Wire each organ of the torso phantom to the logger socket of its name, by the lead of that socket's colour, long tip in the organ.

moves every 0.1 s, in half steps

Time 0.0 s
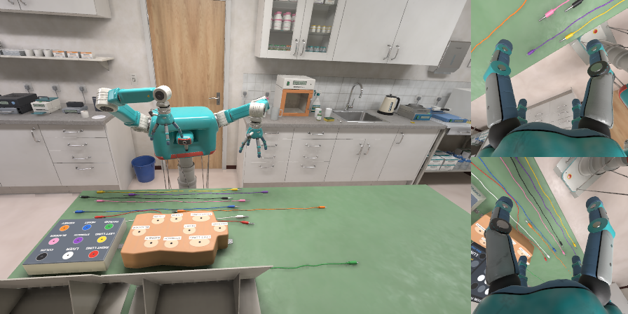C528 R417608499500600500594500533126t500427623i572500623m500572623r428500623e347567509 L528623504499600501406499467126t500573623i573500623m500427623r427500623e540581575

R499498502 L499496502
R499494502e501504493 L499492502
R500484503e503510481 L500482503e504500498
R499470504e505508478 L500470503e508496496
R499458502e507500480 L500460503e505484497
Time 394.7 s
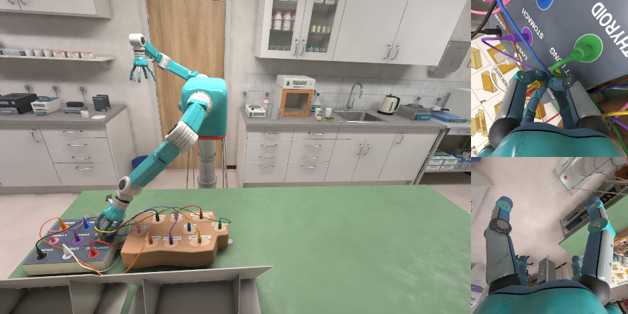C528 R355556605500600500508500400126t500427623i572500623m500572623r428500623e372535667 L378672399454579460487538591001t500500620i513500621m500486622r494500622e453578432

L501498493
L502498494
L504498495
L504498498
L503498500
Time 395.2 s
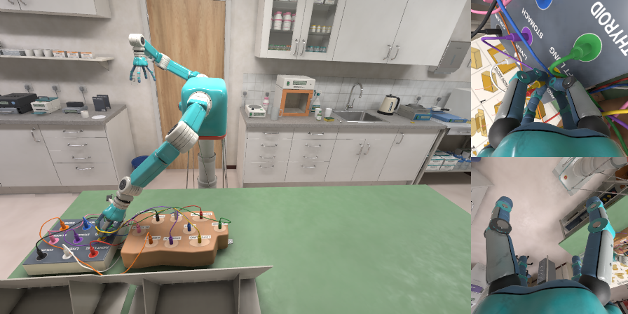C528 R355556605500600500508500400126t500427623i572500623m500572623r428500623e372535667 L378672400453579460486538591001t500500620i513500621m500486622r494500622e454578432

L501498498
L497498497
hold
hold
hold
Lt500474474
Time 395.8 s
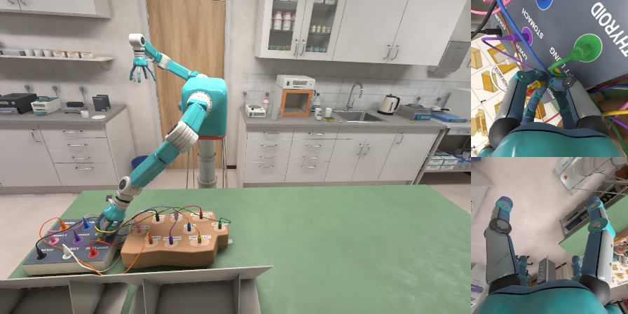C528 R355556605500600500508500400126t500427623i572500623m500572623r428500623e372535667 L378672400454579460487539591001t500500619i513500621m500486622r494500622e453578432

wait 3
L500506500
L503512503
L503518503
L504520501
L504524501
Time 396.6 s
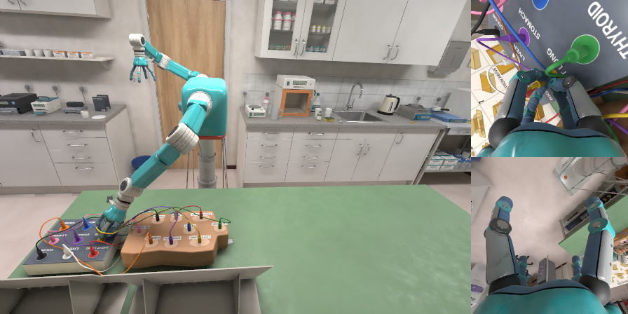C528 R355556605500600500508500400126t500427623i572500623m500572623r428500623e372535667 L378673400453578459486539591001t500500619i512500621m500485622r494500622e454580432

L504528501
hold
hold
hold
L503508503t500478479i464500466m500539464r538500458
L502500501t500492492i477500484m500526482r522500480
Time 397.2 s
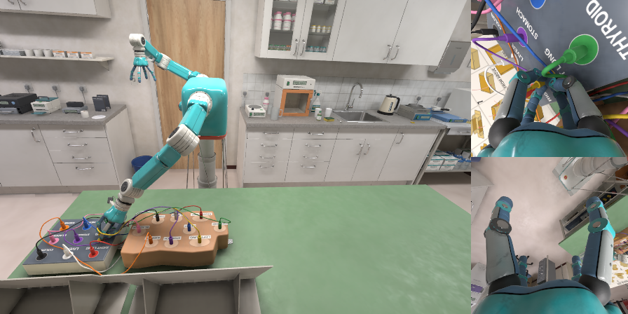C528 R356556606500600500508500400126t500427623i572500623m500572623r428500623e372535667 L378675400453578459486539591001t500500619i512500621m500485622r494500622e454581433

L502496501t500512502i498500499m500504498r497500497
Lt500520504i507500502m500495501r486500501
Lt500522505i508500502m500494501r485500501
Lt500519504i508500502m500495501r486500502
L500498500t500513502i504500501m500496501r487500502
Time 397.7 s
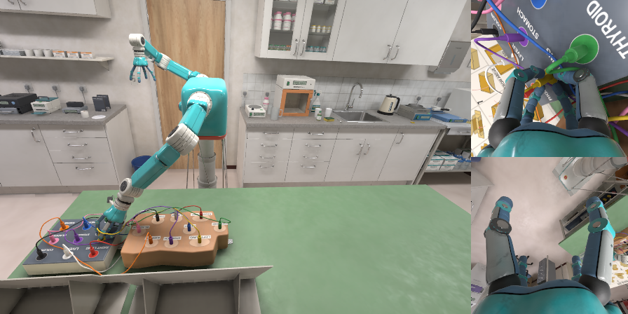C528 R355556605500600500508500400126t500427623i572500623m500572623r428500623e372535667 L378674400453579459486539591026t500519622i520500623m500480623r484500621e454580432

L503498503t500510502i501500500m500499500r489500502
L506494505t500507502m500501500r491500502
L511486509t500502501i493500498m500507498r499500500
L515470513t500483492i474500486m500525486r524500488
L518452515t500468481i461500469m500538470r541500471
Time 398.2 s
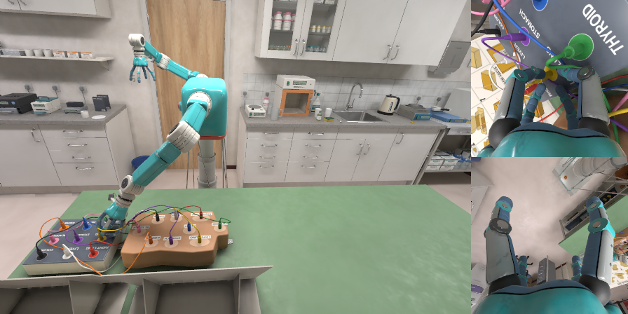C528 R355556605500600500508500400126t500427623i572500623m500572623r428500623e372535667 L380670401454579460486539591022t500522622i513500621m500487620r481500621e455576432

L523434519503502497500t500467477i463500464m500536464r541500464
L525420523508502491500t500509506i507500505m500494505r491500506
L522418524514500483500t500513509i516500508m500486508r486500509
L516420524518498479500r486500508
L510420532521498475500t500506503
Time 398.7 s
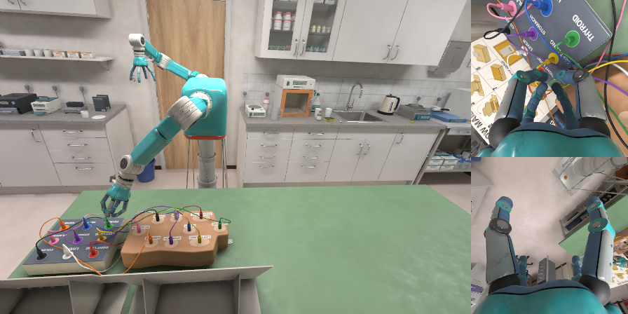C528 R355556605500600500508500400126t500427623i572500623m500572623r428500623e372535667 L385650407462587467490532594020t500518623i515500621m500484622r484500622e457553433

L506420546524500471500
L502424557527500471500t500506500i507500501m500493501r493500501
L497434560525500474500m500494500r494500500
L496446551517502480500
L498462537510500488500
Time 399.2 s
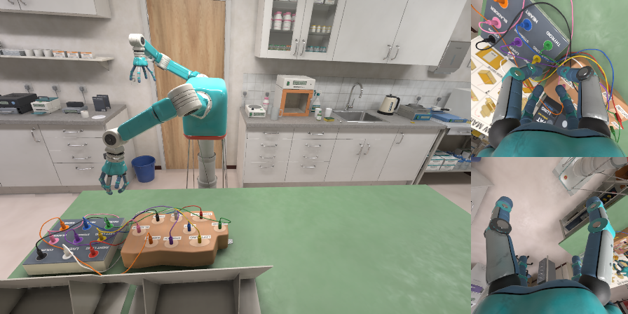C528 R355556605500600500508500400126t500427623i572500623m500572623r428500623e372535667 L385632422484598486496513599035t500525623i524500623m500476623r476500623e457544436

L500476521505500494500
L501488511504500498500
hold
hold
hold
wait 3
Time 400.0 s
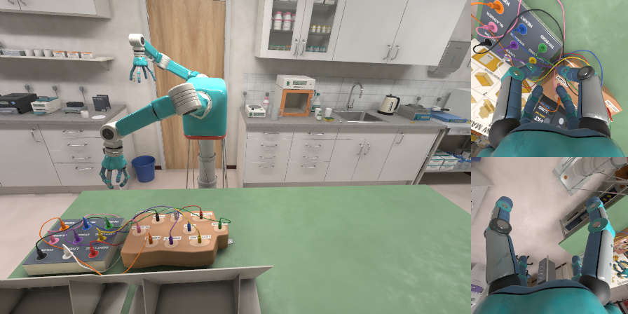C528 R355556605500600500508500400126t500427623i572500623m500572623r428500623e372535667 L385629425487599489496510599037t500525623i525500623m500475623r475500623e457544436

L501500498
hold
hold
hold
hold
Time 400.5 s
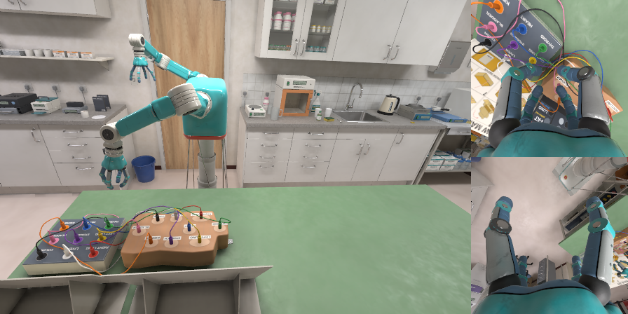C528 R355556605500600500508500400126t500427623i572500623m500572623r428500623e372535667 L385629424487599489496510599037t500525623i525500623m500475623r475500623e457544436

hold
hold
hold
hold
hold
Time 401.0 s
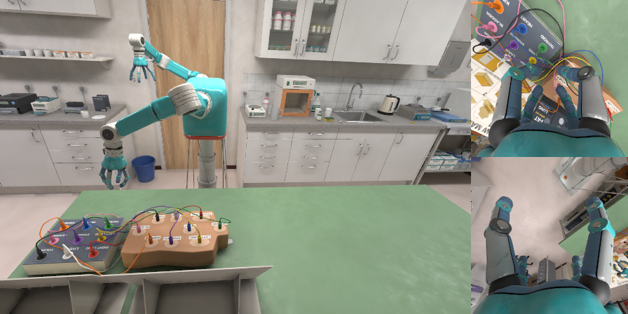C528 R355556605500600500508500400126t500427623i572500623m500572623r428500623e372535667 L385629424487599489496510599037t500525623i525500623m500475623r475500623e457544436

done
